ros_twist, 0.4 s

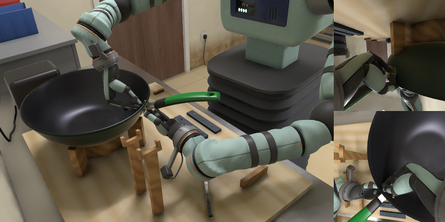R 508 -31 1017, -41 78 -46, 44 -27 -86, 0, tips 11 35 104, 17 40 105, 3 39 104. L 497 -18 1005, 34 -77 54, 63 61 47, 5, tips 15 -26 91, 15 -52 91, 5 -36 62. Base. Camera 831 484 1397, -52 -65 -56, -75 66 -7

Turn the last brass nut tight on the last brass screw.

right_twist: {linear: {x: 0.000, y: 0.000, z: 0.000}, angular: {x: 0.00, y: 0.00, z: 0.00}}
right_gripper: {position: 0.000}
right_thumb: {thumb_x: 0.000, thumb_y: 0.000, thumb_z: 0.000}
right_index: {index_x: 0.000, index_y: 0.000, index_z: 0.000}
right_middle: {middle_x: 0.000, middle_y: 0.000, middle_z: 0.000}
left_twist: {linear: {x: -0.003, y: -0.002, z: -0.002}, angular: {x: 0.00, y: 0.00, z: 0.00}}
left_gripper: {position: 0.000}
left_thumb: {thumb_x: 0.000, thumb_y: -0.005, thumb_z: -0.001}
left_index: {index_x: 0.003, index_y: 0.018, index_z: 0.001}
left_middle: {middle_x: 0.000, middle_y: 0.000, middle_z: 0.000}
cmd_vel: {linear: {x: 0.000, y: 0.000}, angular: {z: 0.000}}
